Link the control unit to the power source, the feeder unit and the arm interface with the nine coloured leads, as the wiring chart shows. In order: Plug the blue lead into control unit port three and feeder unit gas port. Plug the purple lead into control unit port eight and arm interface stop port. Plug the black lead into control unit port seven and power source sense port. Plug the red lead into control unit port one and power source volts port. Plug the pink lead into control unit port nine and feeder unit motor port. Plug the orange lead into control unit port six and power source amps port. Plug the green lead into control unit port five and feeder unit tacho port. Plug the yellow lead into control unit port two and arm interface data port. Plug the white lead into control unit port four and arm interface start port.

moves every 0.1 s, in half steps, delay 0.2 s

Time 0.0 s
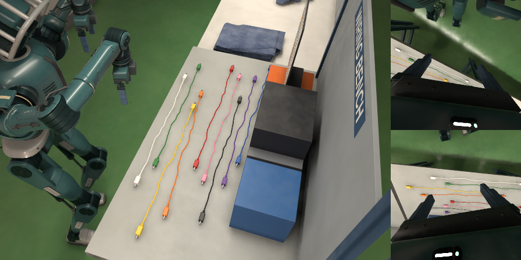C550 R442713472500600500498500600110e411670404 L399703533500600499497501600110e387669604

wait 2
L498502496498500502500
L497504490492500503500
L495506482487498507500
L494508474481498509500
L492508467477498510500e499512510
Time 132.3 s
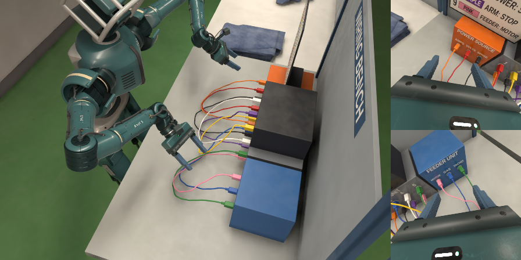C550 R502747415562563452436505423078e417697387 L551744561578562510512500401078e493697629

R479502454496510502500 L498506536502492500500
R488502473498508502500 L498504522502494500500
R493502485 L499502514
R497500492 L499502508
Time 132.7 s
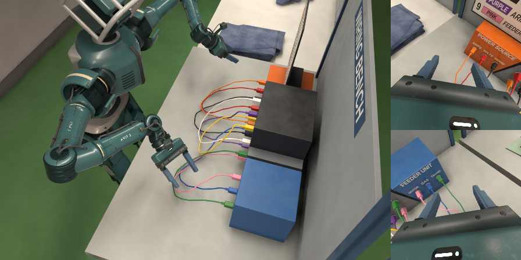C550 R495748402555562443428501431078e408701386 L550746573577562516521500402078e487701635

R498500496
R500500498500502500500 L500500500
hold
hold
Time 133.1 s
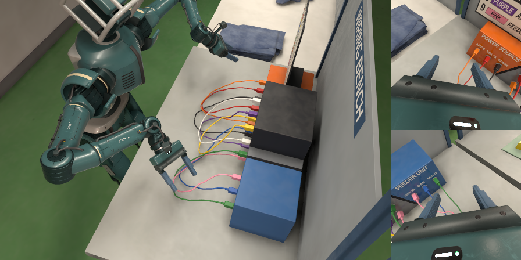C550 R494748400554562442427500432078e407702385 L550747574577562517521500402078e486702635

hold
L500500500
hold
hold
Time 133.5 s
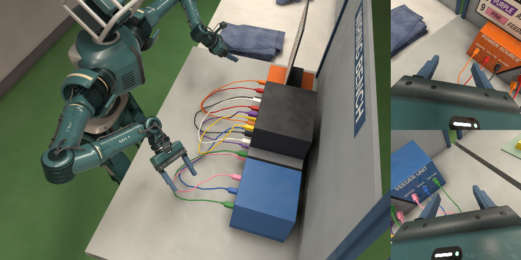C550 R494748400553562442426500432078e407701386 L550747574577562517521500402078e486702635

hold
hold
hold
hold
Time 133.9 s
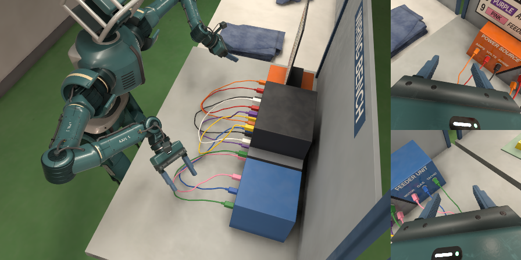C550 R494748400553562442426500432078e407701386 L550747574577562517521500402078e486702635

hold
hold
hold
hold
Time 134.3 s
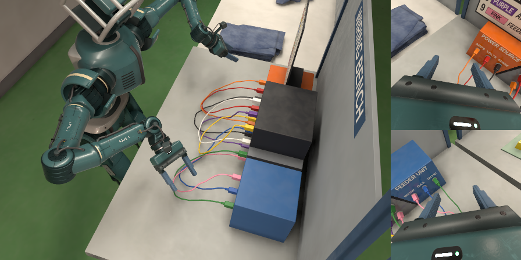C550 R494748400553562442426500432078e407701386 L550747574577562517521500402078e486702635

done
